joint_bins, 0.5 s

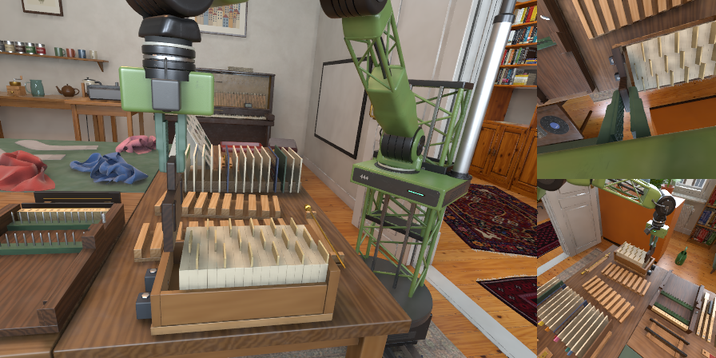R joints -6 51 58 0 71 -52, 1066 109 212, 0 0 -100, -85 53 0, 11. Torso joints 577. Base. Camera 1241 492 346, -65 -69 -31, -74 67 7

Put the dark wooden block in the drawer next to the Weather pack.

127 129 125 128 129 129 0 128 128 128 128
